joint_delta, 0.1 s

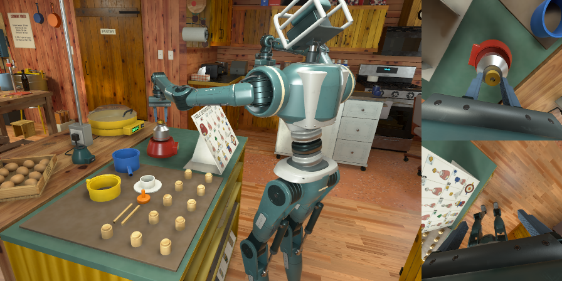R joints 119 37 -93 106 -63 98 -110, 396 -131 376, 0 0 -100, 0 -100 0, 110. L joints 76 36 -59 48 -114 100 162, 599 379 186, -2 0 -100, 43 90 -1, 39. Torso joints 483. Base. Camera -599 882 566, 77 -53 -36, -56 -83 3

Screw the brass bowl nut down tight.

L500500500499499500509500 B500500500
